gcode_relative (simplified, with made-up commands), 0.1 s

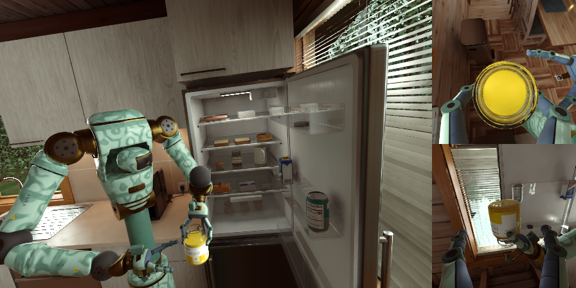R 346 -31 1288, 62 79 0, -79 62 0, 83, tips 0 -50 96, 0 49 97. L 385 20 1316, 35 -50 -79, -82 -58 0, 51, tips 0 32 96, 0 -30 97. Camera 791 -221 1661, -74 64 -20, 67 73 -12

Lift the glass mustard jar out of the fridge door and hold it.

T2 G91 G1 X0.0 Y0.0 Z0.0 A0.0 B0.0 C0.0 S36.2
